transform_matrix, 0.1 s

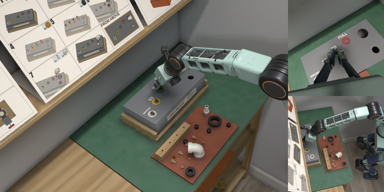R 707 243 923, 53 4 -85, 7 -100 0, 10. Base. Camera -160 704 1871, 64 -28 -71, -49 -87 -10
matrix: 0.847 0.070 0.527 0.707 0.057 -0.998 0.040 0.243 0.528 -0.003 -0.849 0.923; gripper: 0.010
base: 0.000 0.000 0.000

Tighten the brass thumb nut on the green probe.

matrix: 0.816 -0.266 0.513 0.707 -0.225 -0.964 -0.142 0.243 0.532 0.000 -0.847 0.923; gripper: 0.000
